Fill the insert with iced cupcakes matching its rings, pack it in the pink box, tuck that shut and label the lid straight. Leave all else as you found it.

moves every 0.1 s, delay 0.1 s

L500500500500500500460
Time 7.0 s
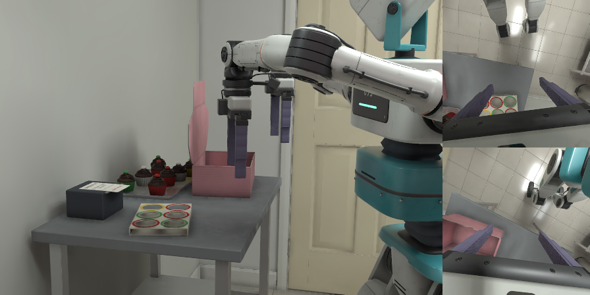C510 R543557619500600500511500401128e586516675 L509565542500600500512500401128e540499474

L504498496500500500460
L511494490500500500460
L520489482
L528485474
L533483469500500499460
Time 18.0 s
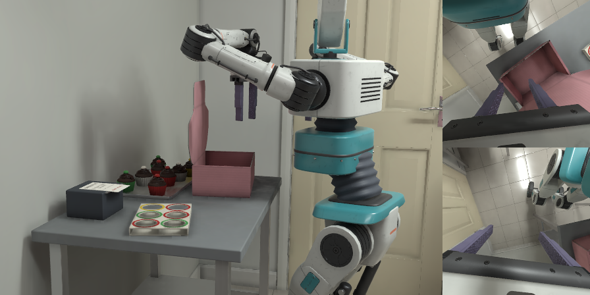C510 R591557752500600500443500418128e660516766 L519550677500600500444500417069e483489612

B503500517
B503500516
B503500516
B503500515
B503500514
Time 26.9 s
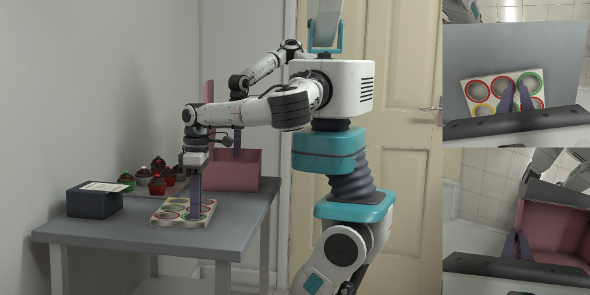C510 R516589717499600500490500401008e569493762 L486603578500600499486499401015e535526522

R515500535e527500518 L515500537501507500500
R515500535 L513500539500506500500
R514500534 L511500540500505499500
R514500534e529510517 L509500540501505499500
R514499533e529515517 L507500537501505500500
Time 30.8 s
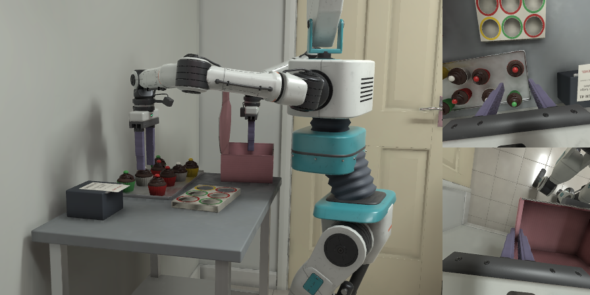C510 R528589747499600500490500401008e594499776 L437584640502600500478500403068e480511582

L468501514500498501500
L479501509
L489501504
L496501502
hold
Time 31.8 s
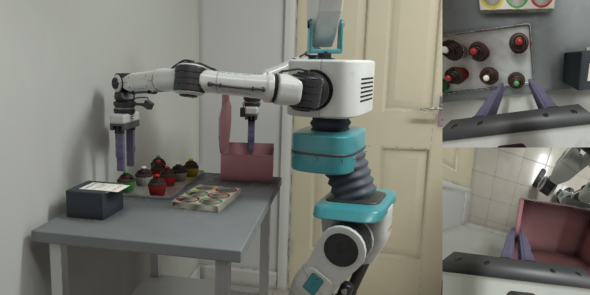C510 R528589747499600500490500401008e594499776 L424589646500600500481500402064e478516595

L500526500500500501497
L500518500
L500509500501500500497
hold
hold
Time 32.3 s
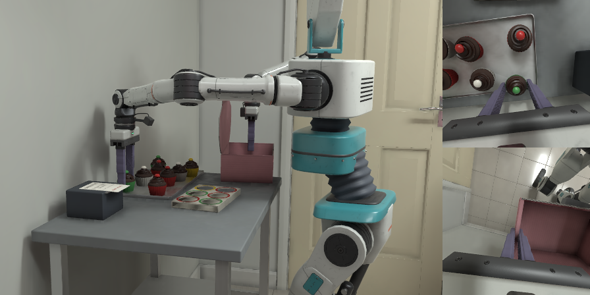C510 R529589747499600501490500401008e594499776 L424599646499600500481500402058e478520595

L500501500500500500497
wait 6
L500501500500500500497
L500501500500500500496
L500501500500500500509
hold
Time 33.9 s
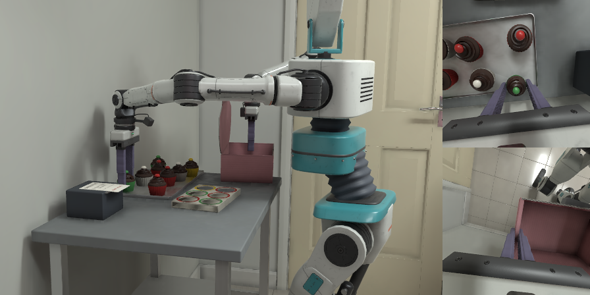C510 R528589747499600500490500401008e594499776 L424599646499600500481500402053e478520595

hold
hold
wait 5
L500491500
L500480500
L500466500
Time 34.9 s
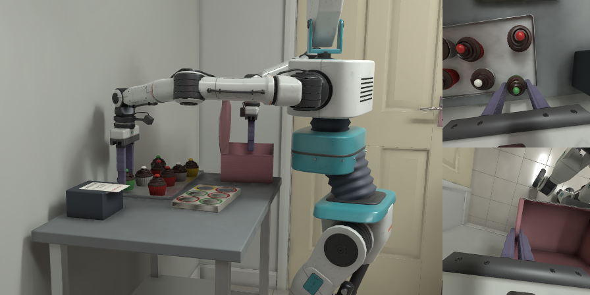C510 R528589747499600500490500401008e594499776 L424595646499600500481500402052e478518594

L502458499
L514460492e503477482
L527469483499501500500e506479466
L537484476500502499496e510487454
L544497473500503499509
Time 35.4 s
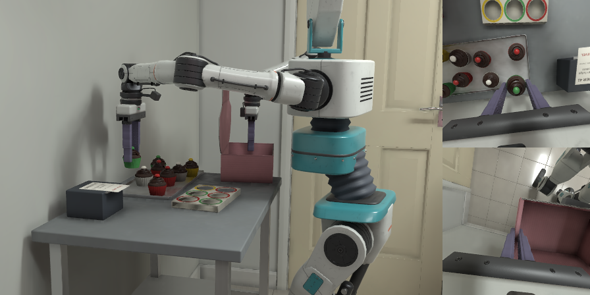C510 R528589747499600500490500401008e594499776 L433578640498600500479500402052e481508581

L547503471500503499500
L548503471500502499500
L548503471500502499497
L548503471500503499509
L548503471
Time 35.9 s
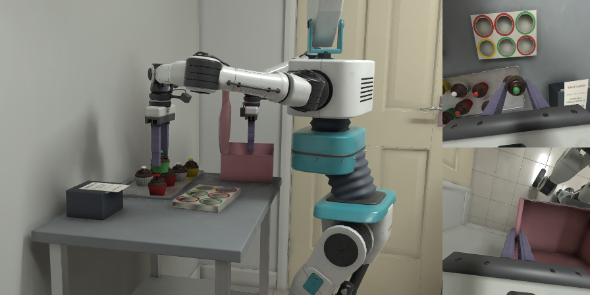C510 R528589747499600500490500401008e594499776 L459579624498600501474500403052e491511555

L547502471499502499500
L547503471499503499500
L547503471
L544503473500502498500
L539502476500502498500
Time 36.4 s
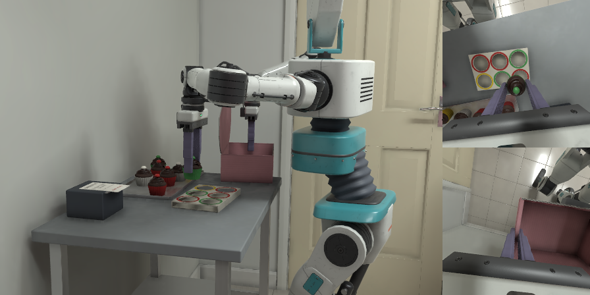C510 R528589747499600500490500401008e594499776 L483580608498600501470500405051e507517536

L530502482499502499500
L520501488
L510501494
hold
hold
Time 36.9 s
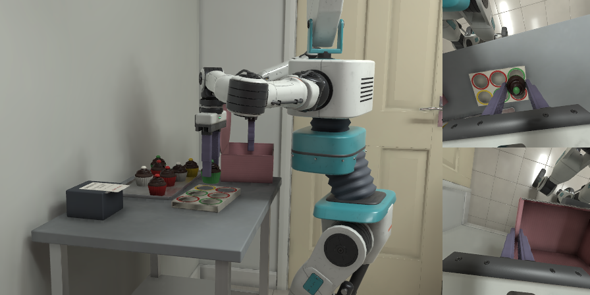C510 R528589747499600501490500401008e594499776 L493581603499600500469500405051e514520531

L500500500
L500501500
L500508500
L500517500
L500525500
L500530500
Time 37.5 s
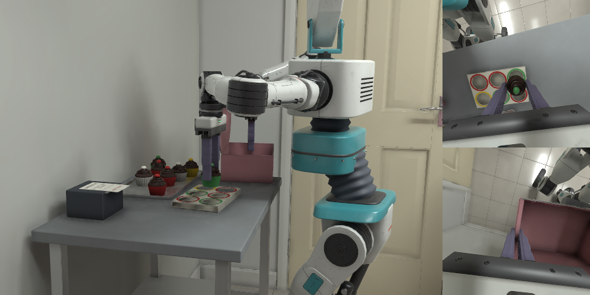C510 R528589747499600500490500401008e594499776 L493586603499600500469499405051e514521531

L500526500
L500520500501500500517
L500516500
L500513500
L500507500
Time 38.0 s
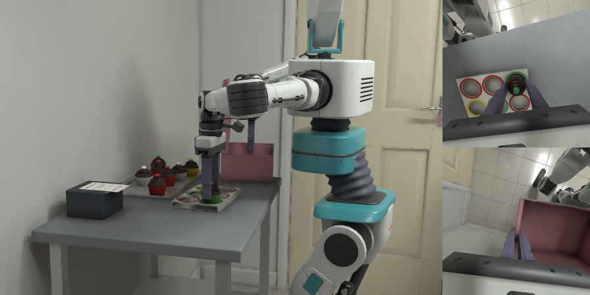C510 R528589747499600501490500401008e594499776 L493598602500600500469500405051e514522531

L500502500
hold
hold
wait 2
L500490500
L500479500
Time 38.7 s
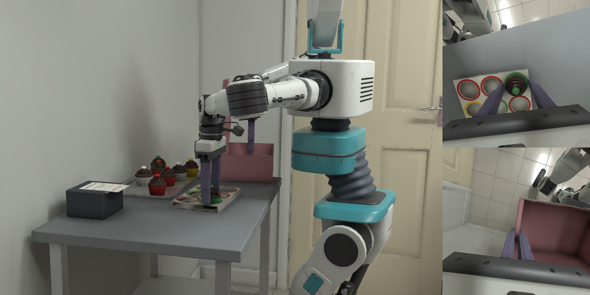C510 R528589747499600500490500401008e594499776 L493598603500600500469500405068e514522531

L499466503
L496461508
L488471524500500502500e475485519
L480487540501500504500e461479531
L476496548501501504500
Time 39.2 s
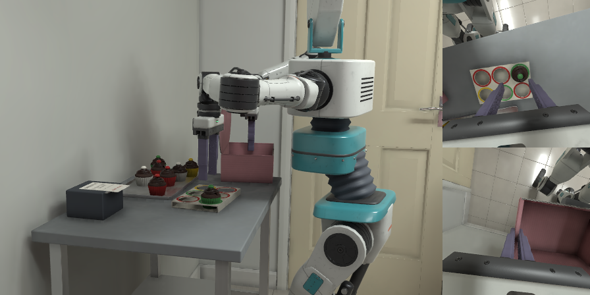C510 R528589747499600501490501401008e594499776 L488583612496600501469500405068e505516538

L477499549501501504500
L477500549502500504500
L476501549502500505500
L476501549503500505500
L476500549503500504500e480491543
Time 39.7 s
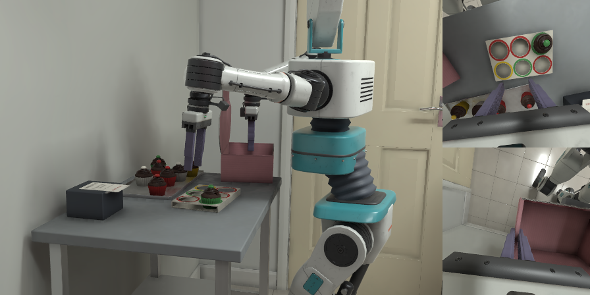C510 R528589747499600500490500401008e594499776 L476583639489599503468499405068e487509562

L476500549502501504500
L476500550502501505500
L476500549502500505500
L476500549503500505500
L476500549503501505500
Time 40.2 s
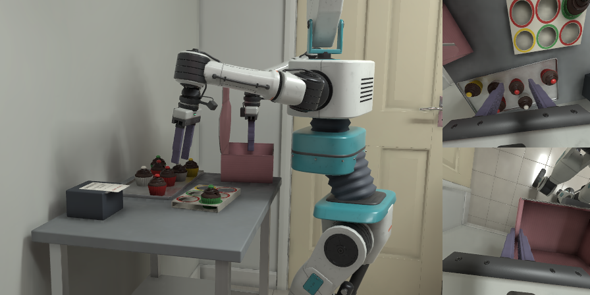C510 R528589747499600500490500401008e594499776 L463583666482598506468500405068e480507587

L476500549502501505500
L476500549502500505500
L476501549502500505500
L475500548502500505500
L476500548502501504500
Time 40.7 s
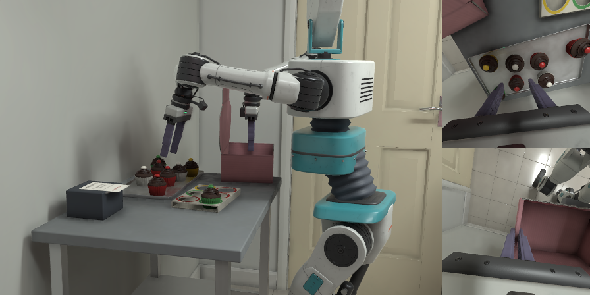C510 R528589747499600500490500401008e594499776 L451583692474596508467499405068e481509613

L477500546503501504500
L479501542502500505500
L483500532502500504500
L488501522
L493501510501500502500
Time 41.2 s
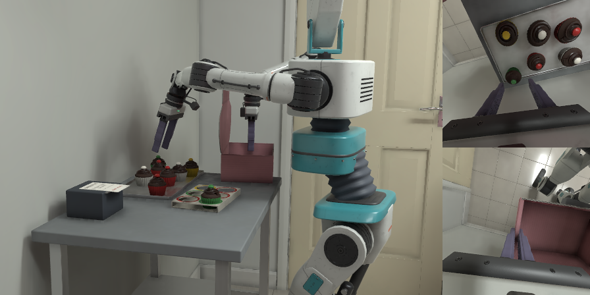C510 R528589747499600500490500401008e594499776 L441583712469594511467500406068e488514634

L498500503
L499500500
hold
L499502500500500500497
L499509500500500500496
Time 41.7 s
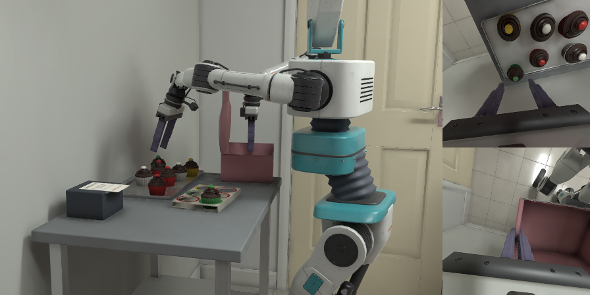C510 R528589747499600500490500401008e594499776 L441583713468594512467500406068e489514635

L499519500
L499528500
L499531501500500500497
L500527500
L500519500500500500497
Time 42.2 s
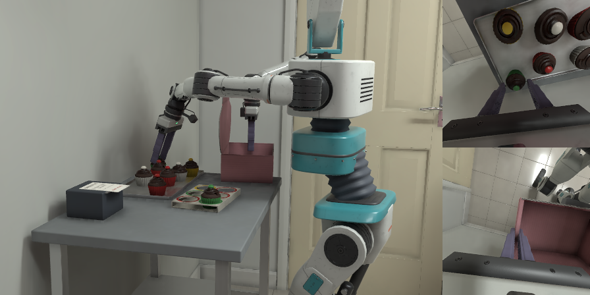C510 R528589747499600500490500401008e594499776 L440596713468594511467500406061e489521636

L500509500
hold
hold
hold
hold
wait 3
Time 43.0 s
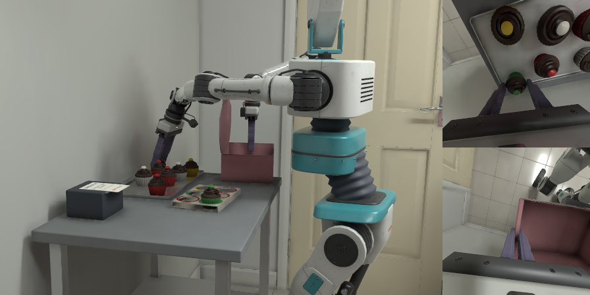C510 R529589747499600501490500401008e594500776 L440597713467594512467500406059e489522636

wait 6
L501496500
L501486500
R500500500500501500500 L500470500
L500459498500500500497
L504456490500499500496
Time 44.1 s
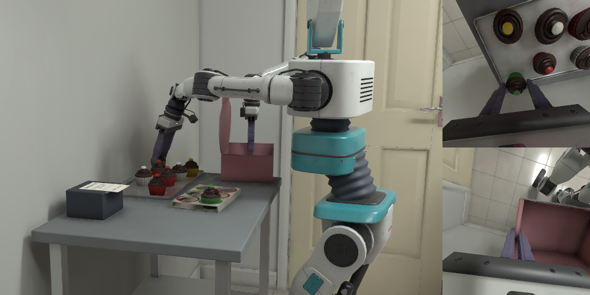C510 R528589747499600500489500401008e594500776 L440589713468594511467500406058e489516635

L510461479500497500509
L516473466500494500500e487474463
L520485457500492500497e488477456
L522491453500492499500
L522493451499492499500
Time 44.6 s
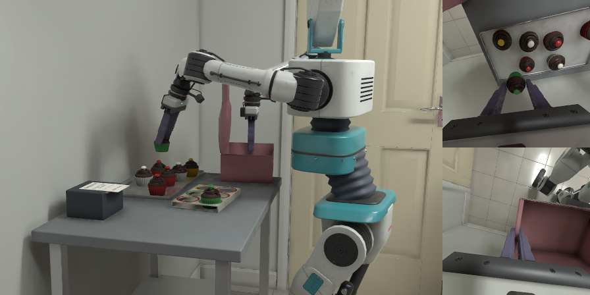C510 R529589747499600500489500401008e594500776 L448574697466594509476501403057e482504615

L522493452499491499500
L523494452499491499497
L523496451500491499500
L521499455499492499497
L512501474499495499500
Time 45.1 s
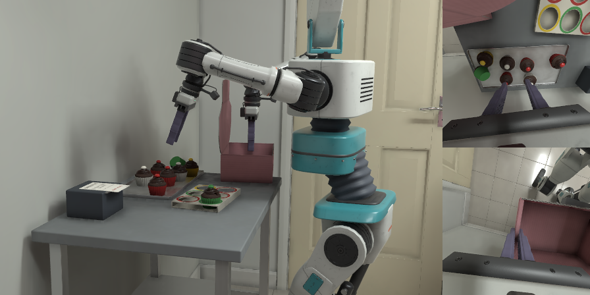C510 R528589747499600500489500401008e594500776 L459570671465594504491501400048e481499592

L504501492499498499497
hold
L500501500499500499497
L500501500
L500501500500500500497
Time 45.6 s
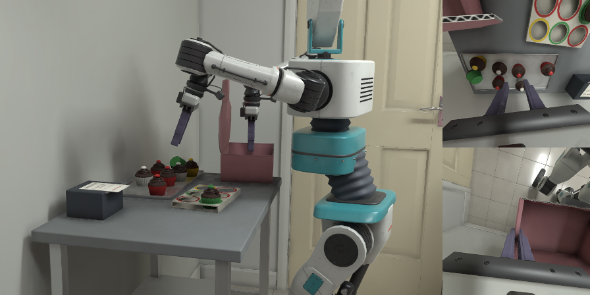C510 R528589747499600500489500401008e594500776 L461570667466594502494500400042e482499591

hold
L500500500500500500497
hold
L500500500500500500497
hold
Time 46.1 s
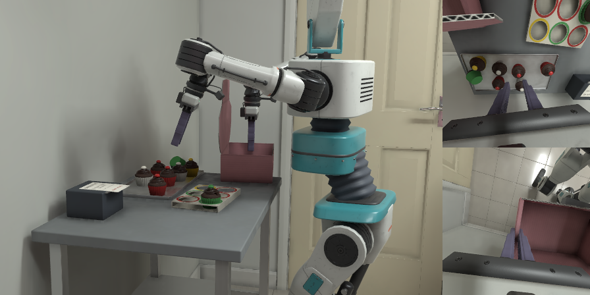C510 R528589747499600500489500401008e594500776 L461570667466594502494500400033e482499591

L500500500500500500497
hold
L500500500500500500497
hold
L500500500500500500497
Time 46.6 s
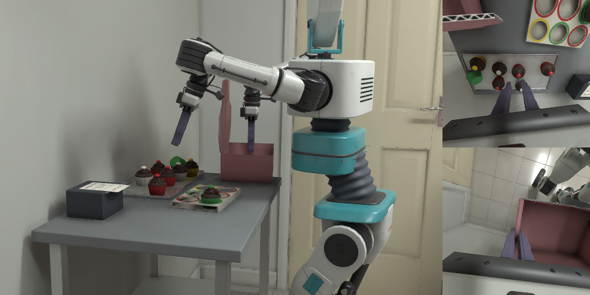C510 R528589747499600500489500401008e594500776 L461570667466594502494500400027e482499591

hold
L500500500500500500497
hold
L500500500500500500497
hold
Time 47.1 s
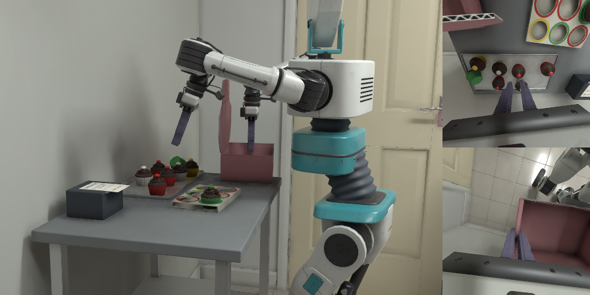C510 R528589747499600500489500401008e594500776 L461570667466594502494500400018e482499591

L500500500500500500497
hold
L500500500500500500497
hold
L500500500500500500497
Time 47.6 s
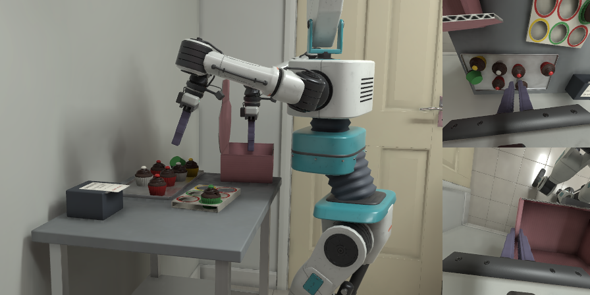C510 R528589747499600500489500401008e594500776 L461570667466594502494500400012e482499591

hold
L500500500500500500497
hold
L501501502500502500540
L502502506499505499540
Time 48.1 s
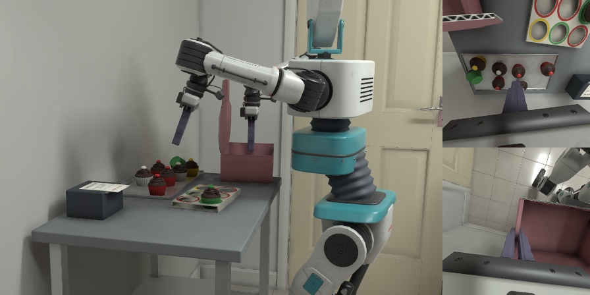C510 R528589747499600500489500401008e594500776 L461570667466594502493500400000e482499591

L503504511498508497540
L504506516498512496540
L505508519497515495540
L506508520497516495540
L507508521497517494500
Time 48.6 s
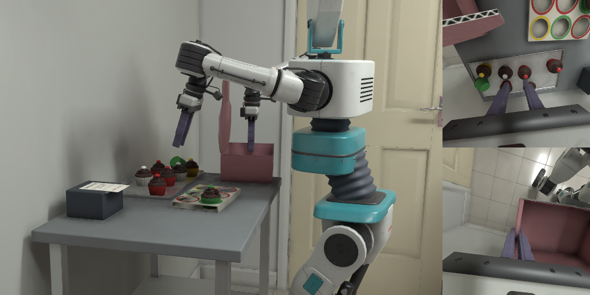C510 R528589747499600500489500401008e594500776 L463573675473596505473497404057e481502598

L506508521497517494500
L506509521497517495500
L506508521497517495500
L507508520497516495500
L506508520497516495500
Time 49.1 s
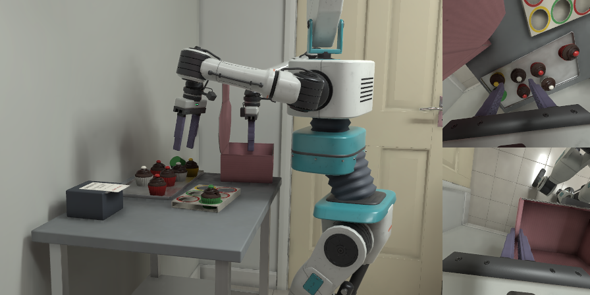C510 R528589747499600500489500401008e594499776 L467578686485599505444496418068e481506609

L506509520497517495500
L506508520497517495500
L506508520497516495500
L505507519498515495500
L505506515498513496500
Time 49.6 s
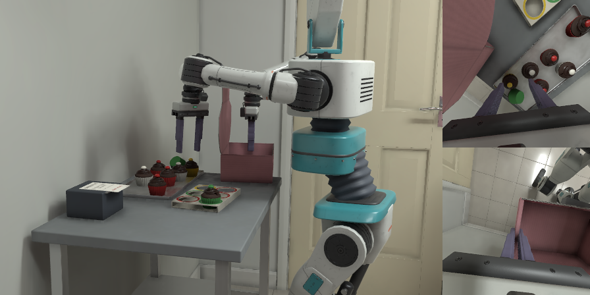C510 R528589747499600500489500401008e594499776 L470582697496600502421498439068e483511623

L503504510498509498500
L502502506499505499500
L500501502500502499500
hold
L500500500
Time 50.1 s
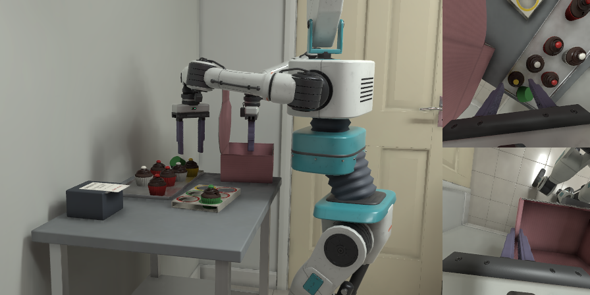C510 R528589747499600500489500401008e594500776 L472584701500600500414500449068e485513627

hold
L500505501
L500513501
L500523501500501501497
L500530501
